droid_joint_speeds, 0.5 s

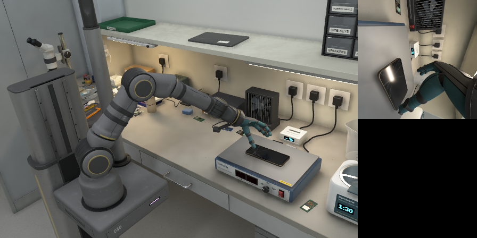R joints -70 35 -1 92 93 -17 -137, 333 524 129, 67 0 -74, 0 100 0, 81, tips 13 -10 103, 20 89 104, 5 89 105. Torso joints 470. Camera 872 -408 810, -63 61 -47, 73 68 -9

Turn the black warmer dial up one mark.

[0.17, -0.18, 0.03, 0.39, -1.38, -0.05, 1.69, 0.01, 0.001, 0.007, 0.002, 0.000, -0.006, 0.001, 0.000, -0.009, 0.000, 0.000]
